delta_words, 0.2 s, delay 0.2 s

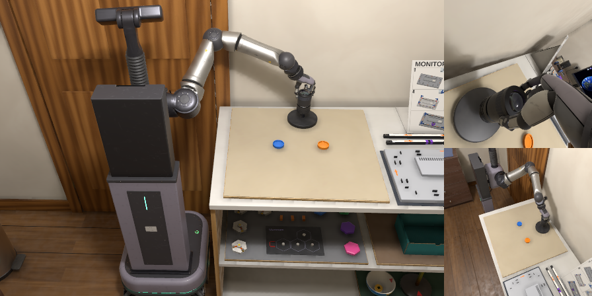R 313 1029 1554, 0 100 -1, 98 0 18, 36, tips 11 6 105, 13 71 105, 5 38 52, -9 35 48. Base. Camera 1174, -2 64 76, 100 3 0

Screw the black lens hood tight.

R left 1 up 2 away 1 ccw 19 open 6t500495500i500504500m500500500r500499501 B500500500
